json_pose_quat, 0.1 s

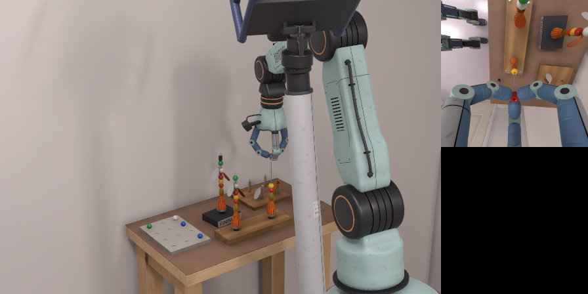R 415 -86 202, 0 0 -100, 90 -43 0, 9, tips 0 -13 132, 11 6 132, -11 6 132. Base. Camera -991 1041 937, 77 -53 -36, -57 -82 -2
{"arm": {"position": [0.415, -0.086, 0.202], "rotation": [0.000, 0.846, 0.533, 0.002], "gripper": 0.009, "thumb": [0.000, -0.013, 0.132], "index": [0.011, 0.006, 0.132], "middle": [-0.011, 0.006, 0.132]}, "base": [0.000, 0.000, 0.000]}

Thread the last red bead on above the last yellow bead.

{"arm": {"position": [0.415, -0.087, 0.196], "gripper": 0.000, "thumb": [0.000, -0.010, 0.130], "index": [0.007, 0.005, 0.129], "middle": [-0.008, 0.004, 0.130]}}
